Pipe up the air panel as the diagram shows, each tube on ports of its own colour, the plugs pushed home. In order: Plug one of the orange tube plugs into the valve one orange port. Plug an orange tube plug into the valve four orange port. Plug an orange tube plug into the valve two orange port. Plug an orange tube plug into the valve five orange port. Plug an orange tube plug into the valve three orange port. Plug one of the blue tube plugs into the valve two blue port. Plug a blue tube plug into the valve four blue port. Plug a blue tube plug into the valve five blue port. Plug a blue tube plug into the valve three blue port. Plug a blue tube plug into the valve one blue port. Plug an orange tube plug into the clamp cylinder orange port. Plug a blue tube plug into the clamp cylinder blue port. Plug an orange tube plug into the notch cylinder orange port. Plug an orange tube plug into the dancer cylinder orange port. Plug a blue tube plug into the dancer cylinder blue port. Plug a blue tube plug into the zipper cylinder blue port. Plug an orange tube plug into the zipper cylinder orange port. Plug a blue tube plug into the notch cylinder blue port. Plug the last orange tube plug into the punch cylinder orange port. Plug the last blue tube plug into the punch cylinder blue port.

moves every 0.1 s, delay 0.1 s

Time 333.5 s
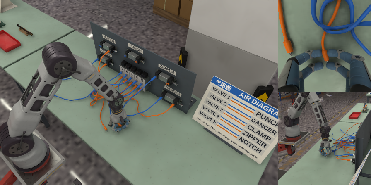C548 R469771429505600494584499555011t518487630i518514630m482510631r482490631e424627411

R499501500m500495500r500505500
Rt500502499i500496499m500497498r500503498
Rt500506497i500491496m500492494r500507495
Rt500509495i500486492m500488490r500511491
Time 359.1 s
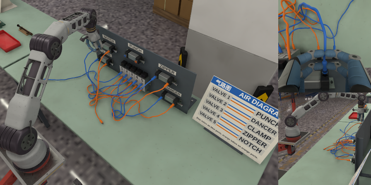C548 R426716548501600501425500566000t519493630i518508630m482510630r482489630e392646459

R506500507
R505500505
hold
hold
R502500502
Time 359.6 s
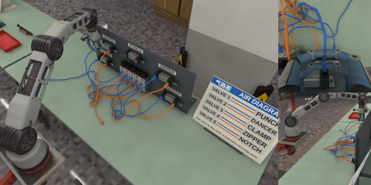C548 R427716548501600501425500566000t519493630i518508630m482510630r482489630e393647460

R500500499
R500500499
R500500499
R500500499
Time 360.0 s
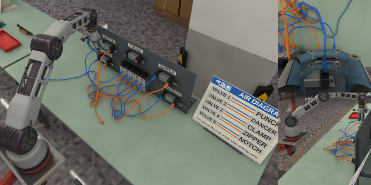C548 R427716548502600502425500566000t519493630i518508630m482510630r482489630e392646459

Ri500478484
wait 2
Rt500512491i500480486m500478485r500523485
R500500500t500504495i500490493m500488492r500513492
Rt500495499i500502499m500500498r500501498
R500499500t500492501i500507501m500505500r500496500
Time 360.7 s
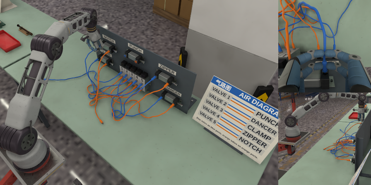C548 R427716548502600502425500566000t519492630i518508630m482511630r482489631e392646459

Rt500493501i500508501m500505500r500496500
R500498499m500504500r500496500
R498494497500501500500m500502500r500498500
R495490494500503500500t500500501i500501500
